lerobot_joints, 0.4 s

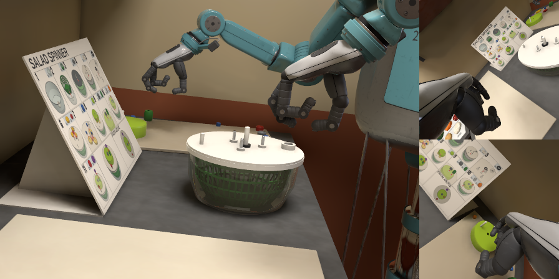R joints -16 34 50 101 38 -74 1, 286 -633 126, 0 0 -100, 83 -56 0, 23, tips 16 20 106, 16 74 108, 6 43 74. L joints 79 22 -79 71 82 -55 -9, 571 46 222, 0 0 -100, -57 82 0, 10, tips 18 -29 107, 18 -65 108, 7 -44 74. Torso joints 474. Base. Camera 1218 541 402, -67 -70 -25, -74 66 11
{"right_j1.pos": -15.9, "right_j2.pos": 33.9, "right_j3.pos": 49.8, "right_j4.pos": 101.5, "right_j5.pos": 37.9, "right_j6.pos": -74.3, "right_j7.pos": 0.7, "right_grip.pos": 24, "right_thumb_x.pos": 16.3, "right_thumb_y.pos": 20.4, "right_thumb_z.pos": 106.5, "right_index_x.pos": 16.5, "right_index_y.pos": 73.7, "right_index_z.pos": 108.0, "right_middle_x.pos": 6.5, "right_middle_y.pos": 43.4, "right_middle_z.pos": 74.3, "left_j1.pos": 79.0, "left_j2.pos": 22.2, "left_j3.pos": -79.0, "left_j4.pos": 71.2, "left_j5.pos": 82.3, "left_j6.pos": -55.0, "left_j7.pos": -9.3, "left_grip.pos": 10, "left_thumb_x.pos": 17.8, "left_thumb_y.pos": -29.4, "left_thumb_z.pos": 106.7, "left_index_x.pos": 17.5, "left_index_y.pos": -65.0, "left_index_z.pos": 107.8, "left_middle_x.pos": 6.6, "left_middle_y.pos": -43.6, "left_middle_z.pos": 73.8, "t1.pos": 473.6, "forward.pos": 0.0, "left.pos": 0.0, "turn_left.pos": 0.0}

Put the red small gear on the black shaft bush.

{"right_j1.pos": -10.0, "right_j2.pos": 37.8, "right_j3.pos": 51.5, "right_j4.pos": 83.9, "right_j5.pos": 29.4, "right_j6.pos": -68.2, "right_j7.pos": 6.4, "right_grip.pos": 24, "right_thumb_x.pos": 16.2, "right_thumb_y.pos": 20.2, "right_thumb_z.pos": 106.5, "right_index_x.pos": 16.5, "right_index_y.pos": 73.7, "right_index_z.pos": 108.0, "right_middle_x.pos": 6.5, "right_middle_y.pos": 43.5, "right_middle_z.pos": 73.7, "left_j1.pos": 79.0, "left_j2.pos": 22.2, "left_j3.pos": -79.0, "left_j4.pos": 71.2, "left_j5.pos": 82.3, "left_j6.pos": -55.0, "left_j7.pos": -9.3, "left_grip.pos": 10, "left_thumb_x.pos": 17.8, "left_thumb_y.pos": -29.5, "left_thumb_z.pos": 106.6, "left_index_x.pos": 17.6, "left_index_y.pos": -64.9, "left_index_z.pos": 107.7, "left_middle_x.pos": 6.6, "left_middle_y.pos": -43.7, "left_middle_z.pos": 74.0, "t1.pos": 473.6, "forward.pos": 0.1, "left.pos": 0.1, "turn_left.pos": 0.0}
